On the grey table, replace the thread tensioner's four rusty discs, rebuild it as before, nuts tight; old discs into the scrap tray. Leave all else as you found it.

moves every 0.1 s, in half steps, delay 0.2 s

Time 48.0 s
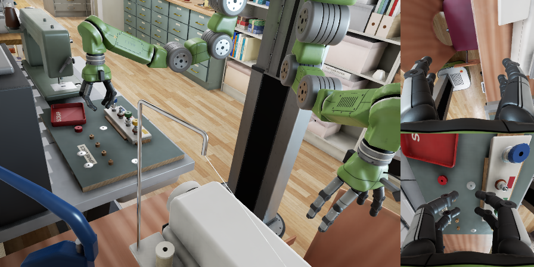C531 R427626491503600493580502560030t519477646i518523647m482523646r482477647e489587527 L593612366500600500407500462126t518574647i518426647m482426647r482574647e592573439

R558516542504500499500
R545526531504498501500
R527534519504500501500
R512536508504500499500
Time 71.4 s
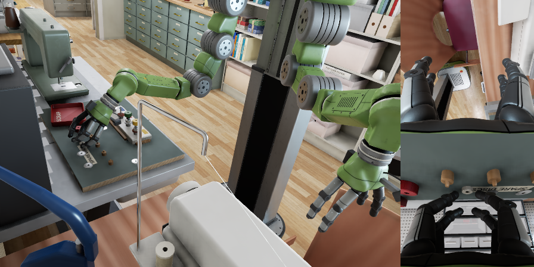C531 R414645460444570456562500421031t519477646i518523647m482518645r482482645e511613533 L593612366500600500407500462126t518574647i518426647m482426647r482574647e592573439

R500490500504500493500
R498486499510500489500
R496482499514500483500m500501500
R494482498518500478500
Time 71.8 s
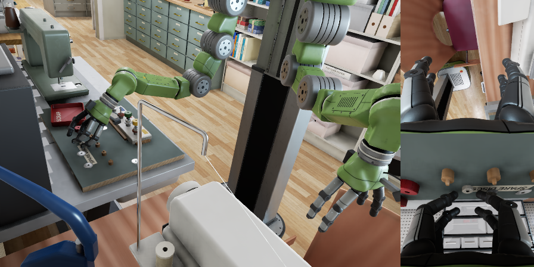C531 R414644460445572457562500421032t519476646i518524647m482523646r482476646e510612532 L593612366500600500407500462126t518574647i518426647m482426647r482574647e592573439

R495478496519500475500
R495478496522500471500
R494478498524500470500
R494482498525500468500
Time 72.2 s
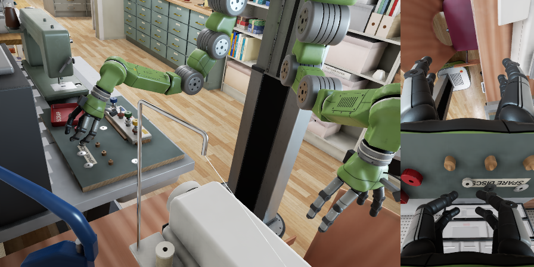C531 R413640459460586468562500421032t519476646i518524647m482524647r482476647e497605522 L593612366500600500407500462126t518574647i518426647m482426647r482574647e592573439

R495488496523500468500
R497492497522500471500
R496494499521500473500
R498498499518500476500
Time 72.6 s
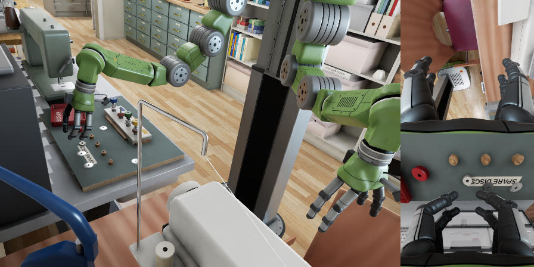C531 R413638458481597484562500421032t519476646i518524647m482524647r482476647e484592512 L593612365500600500407500462126t518574647i518426647m482426647r482574647e592573439

R497500501515500480500
R499500502511500487500
R499498502507500492500
hold
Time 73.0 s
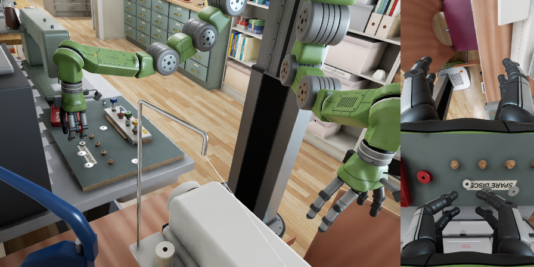C531 R412638458496600496562499421032t519476646i518524647m482524647r482476647e477582507 L593612365500600500407500462126t518574647i518426647m482426647r482574647e592573439

hold
hold
hold
R508488507499512502500i500499500r500501500
